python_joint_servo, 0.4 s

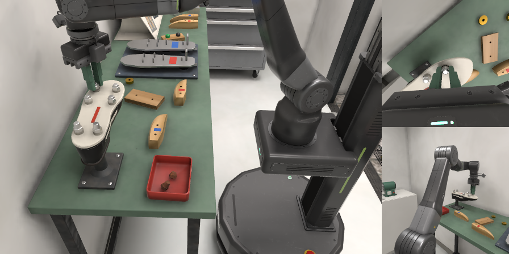R joints -20 42 47 0 90 -132, 660 144 172, 0 0 -100, -48 -88 0, 16. Torso joints 331. Base. Camera 389 794 595, 2 -76 -65, -100 -5 2
arm.servo_j([-0.340, 0.734, 0.829, 0.004, 1.576, -2.306])
arm.gripper.move(0.016)
torso.move(0.331)
base.move(0.000, 0.000, 0.000)

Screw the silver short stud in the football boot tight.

arm.servo_j([-0.340, 0.736, 0.826, 0.003, 1.578, -1.990])
arm.gripper.move(0.000)
